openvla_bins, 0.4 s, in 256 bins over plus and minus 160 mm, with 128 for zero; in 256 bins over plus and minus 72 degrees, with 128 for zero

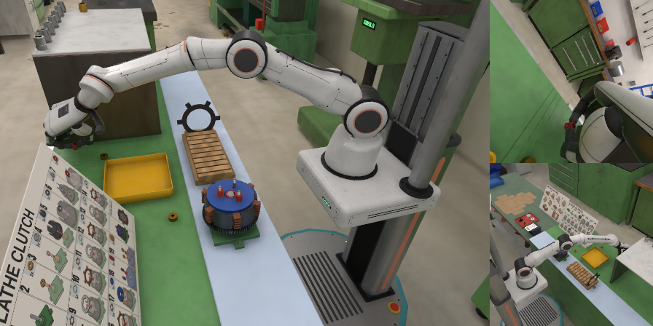R -555 -55 1115, -14 48 87, -96 14 -23, 2, tips 25 49 154, 26 81 156, 9 64 89, -15 61 80, -31 60 72. Base. Camera 1498, 4 -81 -59

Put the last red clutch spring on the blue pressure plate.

197 132 87 126 140 129 0 128 128 128 128 128 128 128 128 128 128 128 128 128 128 128 128 128 128
